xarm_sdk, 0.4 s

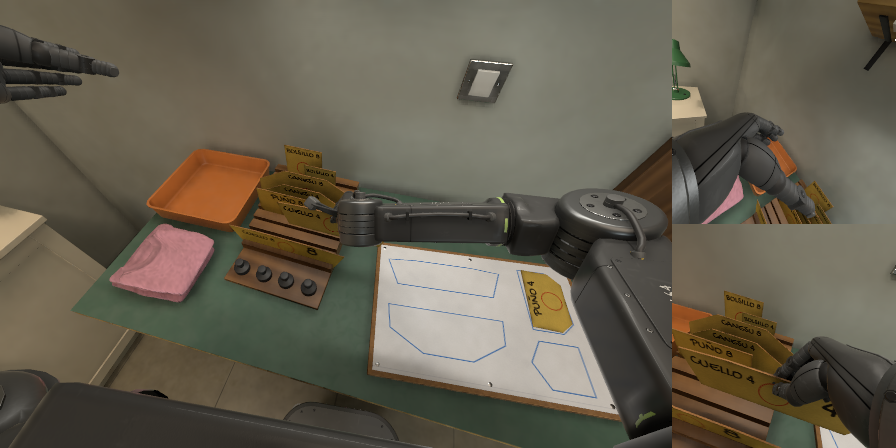R 516 73 998, 15 43 -89, 96 -27 4, 0, tips 12 33 104, 20 42 106, 3 43 105, -9 36 47, -18 35 43. L 402 325 1349, 76 -45 -46, -45 -88 11, 81, tips 13 10 103, 18 -89 104, 3 -89 105, -11 -90 102, -24 -88 86. Base. Camera 128 12 1472, 61 9 -79, 15 -99 0
right.set_servo_cartesian([515.7, 72.8, 997.9, 177.7, -27.2, 75.2])
right.set_gripper_position(0)
right.move_thumb(11.7, 33.4, 103.9)
right.move_index(19.8, 42.1, 105.5)
right.move_middle(3.0, 42.9, 104.9)
right.move_ring(-9.0, 36.3, 46.8)
right.move_little(-18.5, 35.2, 42.5)
left.set_servo_cartesian([402.4, 325.1, 1348.5, 166.5, -61.6, -15.2])
left.set_gripper_position(850)
left.move_thumb(12.6, 10.3, 103.3)
left.move_index(17.8, -89.0, 104.3)
left.move_middle(3.3, -89.5, 105.3)
left.move_ring(-10.6, -90.1, 102.1)
left.move_little(-23.6, -87.9, 85.7)
base.move(0.0, 0.0, 0.0)

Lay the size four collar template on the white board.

right.set_servo_cartesian([509.0, -55.3, 979.8, 195.6, -24.8, 71.6])
right.move_thumb(15.8, 55.8, 93.3)
right.move_index(16.2, 30.3, 100.2)
right.move_middle(4.4, 33.3, 99.4)
right.move_ring(-9.2, 36.5, 46.5)
right.move_little(-18.0, 34.7, 42.9)
left.set_servo_cartesian([402.4, 326.2, 1348.3, 166.7, -61.6, -15.2])
base.move(0.0, 0.1, 0.0)
